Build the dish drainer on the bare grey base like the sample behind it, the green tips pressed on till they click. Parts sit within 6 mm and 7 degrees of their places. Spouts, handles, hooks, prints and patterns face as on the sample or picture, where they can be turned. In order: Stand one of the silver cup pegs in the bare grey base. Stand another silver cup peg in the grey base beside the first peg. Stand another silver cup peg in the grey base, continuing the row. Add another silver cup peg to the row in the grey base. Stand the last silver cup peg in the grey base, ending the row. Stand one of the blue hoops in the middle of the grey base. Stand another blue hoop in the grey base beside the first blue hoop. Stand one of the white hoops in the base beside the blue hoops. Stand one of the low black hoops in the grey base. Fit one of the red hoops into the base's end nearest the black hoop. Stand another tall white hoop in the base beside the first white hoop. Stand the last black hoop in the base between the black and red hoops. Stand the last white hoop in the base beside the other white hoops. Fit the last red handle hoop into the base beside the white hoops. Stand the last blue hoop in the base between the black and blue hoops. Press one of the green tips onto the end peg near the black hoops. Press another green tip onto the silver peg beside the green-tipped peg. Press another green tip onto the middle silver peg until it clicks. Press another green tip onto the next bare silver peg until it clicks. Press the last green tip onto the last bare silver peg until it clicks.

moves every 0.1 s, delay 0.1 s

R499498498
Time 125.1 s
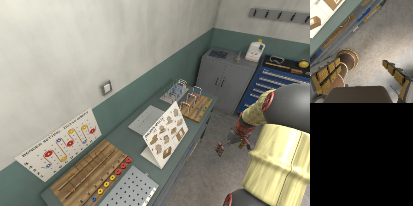C542 R609692366500600500596500528132e572549301

B501498501
B502494504
R500499500 B504487509
B507480514
B510474518
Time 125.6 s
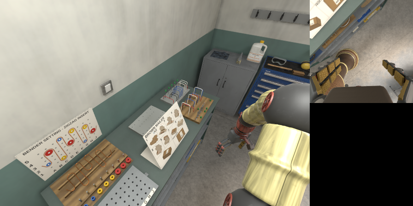C542 R609692366500600500596500528132e573549302

B512468522
B514462526
B516457529
B518452532
B519447536
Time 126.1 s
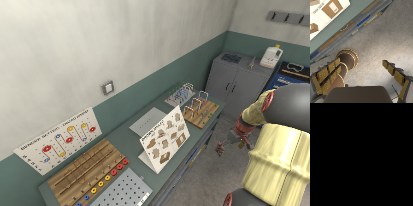C542 R609692366500600500596500528132e571549301

B521443539
B523440541
B524437543
B525435545
B526434546
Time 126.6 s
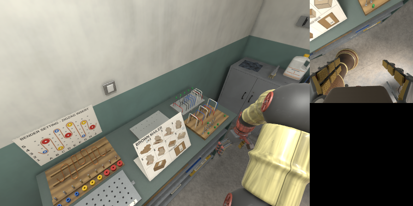C542 R609692366500600500596500528132e570549300

B526433546
B526432546
B526432546
B526433546
B525435545
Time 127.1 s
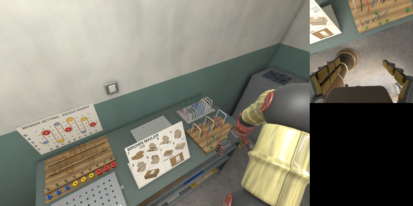C542 R608692366500600500596500528132e569549299

B524437543
B523440541
B522443539
B520447537
B518452534
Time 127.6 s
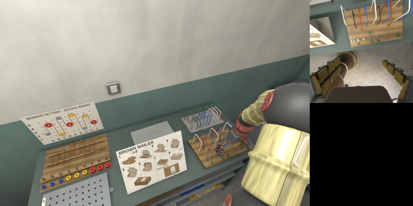C542 R608692366500600500596500528132e569549299

B516457530
B514461526
B512467522
B510473518
B507480514
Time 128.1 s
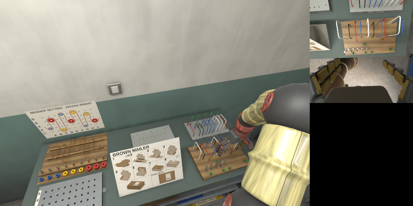C542 R608692365500600500596500528132e570549300

B505486510
B503493505
hold
hold
hold
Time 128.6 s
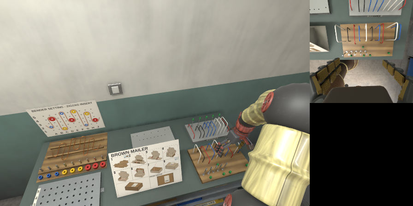C542 R608692365500600500596500528132e571549301

R501499499
hold
hold
hold
hold
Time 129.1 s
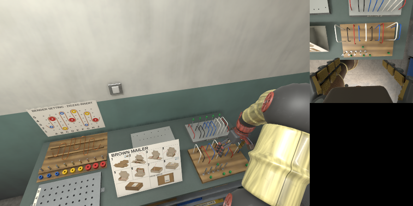C542 R609692365500600500596500528132e572549302

R491505496500500500460
R483513493500500500460
R473522490500500500460
R466527488
R462531486501500500460
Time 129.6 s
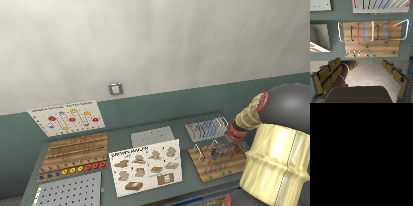C542 R600700363500600499596500528125e570550303

R462531486501500500460
R467529487500499501460
R474526490500499501460
R484519493501500500460
R490513495501500500460
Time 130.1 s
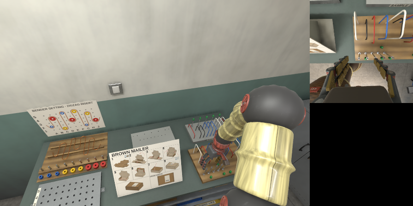C542 R584716357500600500596500528081e566555309

R495506497501500501460
R498501498500500501460
R500498499500500500464
hold
hold
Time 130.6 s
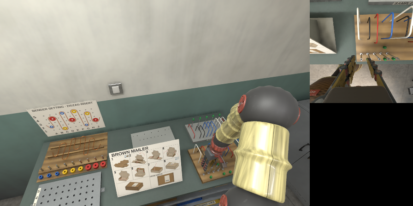C542 R582719356500600500596500528036e566557311

hold
hold
R499498498
R499497497
hold
hold
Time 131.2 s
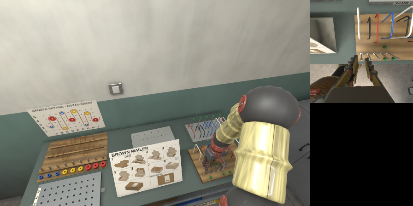C542 R582719356500600500596500528022e566557311

R499498499
hold
R499501500
R499505502
R499511502499500500500
R499516501
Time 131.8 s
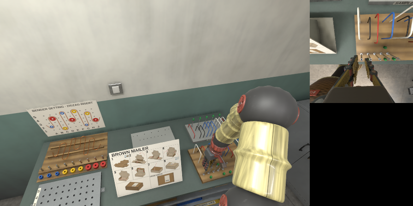C542 R582720357500600500596500528022e566558312

R499519500
R499520499
R499519497
R500514498
R500507498
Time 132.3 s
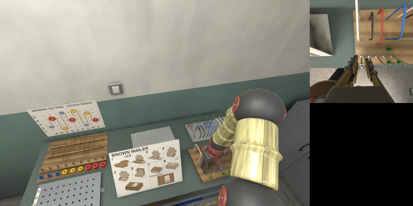C542 R582731357500600499596500528022e568566319

R499501499
R499499499
hold
hold
R499498499500500500478
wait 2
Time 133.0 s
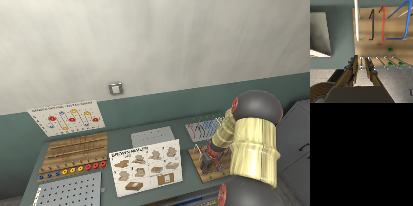C542 R582733357500600499596500528022e569567320

R500499498
hold
hold
R499498499
hold
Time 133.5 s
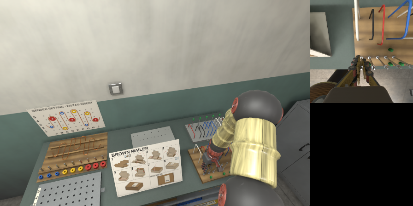C542 R582733357500600499596500528005e569567321

hold
hold
hold
hold
hold
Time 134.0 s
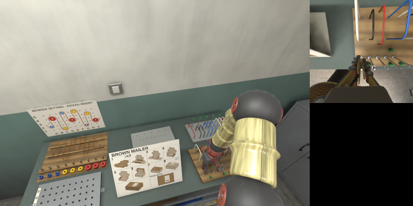C542 R582733357500600499596500528004e569567320

hold
R499488499
R499477499
R500463499
R500453499
R499446499
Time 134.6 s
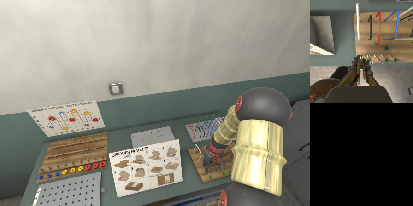C542 R582722357500600500596500528004e567561315

R499445500
R498445502
R496448507
R488462521
R480477536
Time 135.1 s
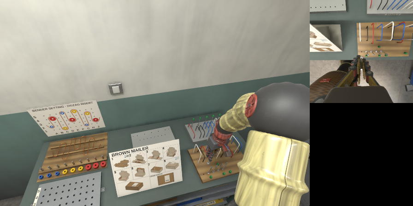C542 R581694360501600500596500528004e560545298

R473493544
R470503545
R469509542
R468509540502500501500
R466509538
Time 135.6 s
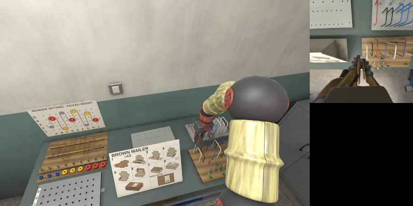C542 R566693382501600498596500528004e555549308

R464509537
R462510536
R461510535
R460510533
R458509532
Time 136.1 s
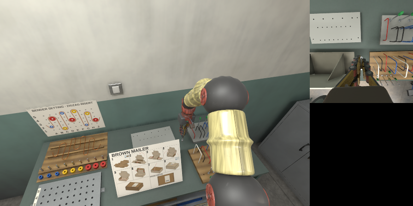C542 R546699402501600499596500528004e547559323

R457509529
R456509527
R454510525
R453509523
R452510521
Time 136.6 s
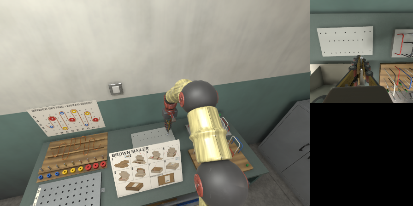C542 R521705417501600499596500528004e535570335

R452509519
R451509517
R450509514
R450510512
R450509511
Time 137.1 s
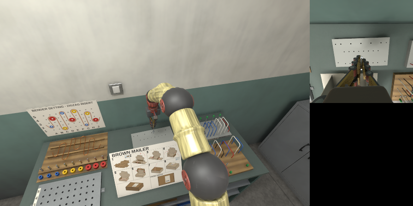C542 R494711426501600499596500528004e521582342

R450510509
R452510507
R459510504
R467509502
R478509501
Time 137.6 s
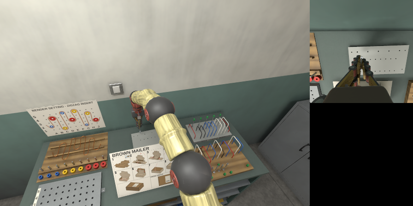C542 R469717430501600499596499528004e508595345

R488507500
R496503499
R500500499
hold
hold
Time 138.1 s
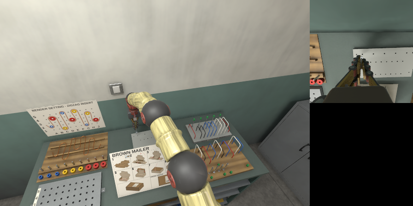C542 R464720430500600500596500528004e504600346

hold
hold
R502497499
R503497499
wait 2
R502498499
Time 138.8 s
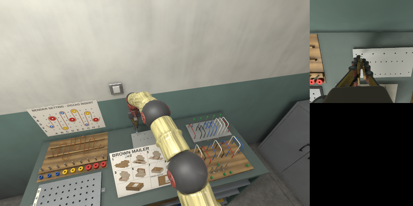C542 R464720430500600500596500528004e504600346

hold
R502499501
R501502504
R502504505
R502504505
R501503504
R501504500
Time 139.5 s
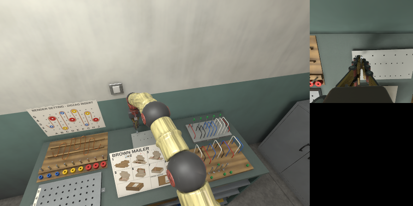C542 R464722433500600500596500528004e504603348

R501504499
R502502499
R502501498
hold
R501499499
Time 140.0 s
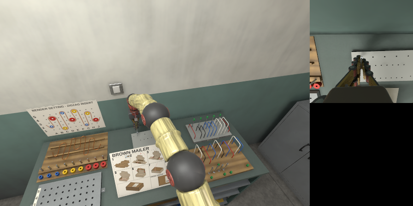C542 R465725433500600500596500528004e504605349

hold
hold
R502499496
R503500493
R503501493
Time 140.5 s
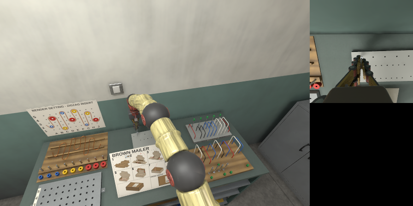C542 R465725433500600500596500528004e504605348

R502501496
R501502498
R501504499
R501505499
R502504498
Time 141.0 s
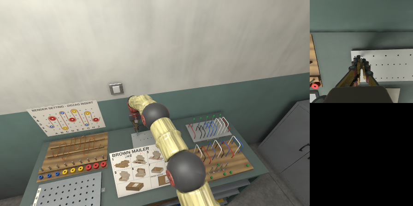C542 R465728431500600500596500528004e504605348

R502503498
hold
hold
R502505498
R502509497
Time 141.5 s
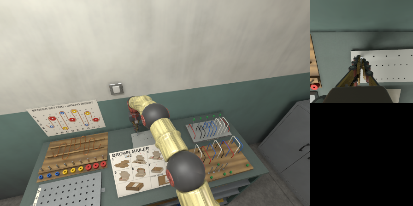C542 R465729432500600500596500528004e503606349

R502511497
R502513497
R503514497
R503513497
R503510496
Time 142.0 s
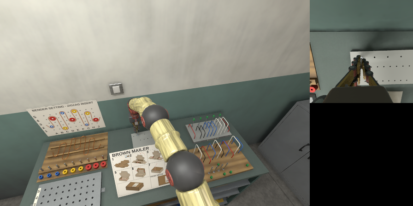C542 R465732432500600500596500528004e503609350

hold
hold
R502504498500500499516
R501498499
R501497499500500500500
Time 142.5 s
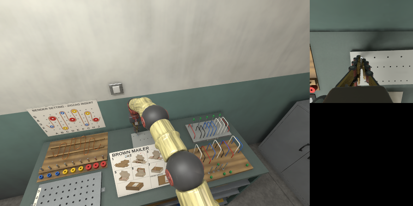C542 R464732432500600500596500528004e503609351

hold
hold
hold
hold
hold
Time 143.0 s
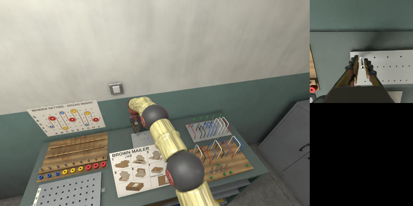C542 R465732431500600500596500528022e503608349

hold
R502488499
R502476499
R501461499
R504454498
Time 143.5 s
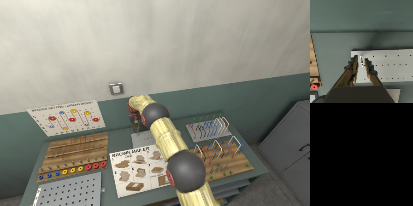C542 R465726431500600500596500528022e504605348

R515453497
R528460495
R541472492
R550484490
R553494487
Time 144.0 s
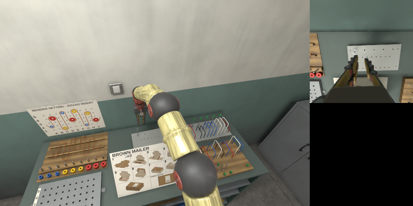C542 R478706429500600501596500528022e511588343

R553497486
R552498484
R551498482
R551498480
R551498479
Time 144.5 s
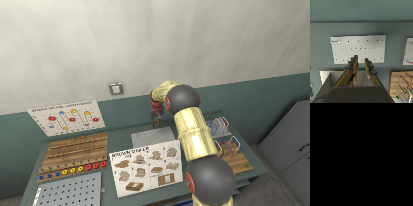C542 R506706422500600500596500528022e525576338

R551499478
R550499477
R548498475
R547498473
R546498471
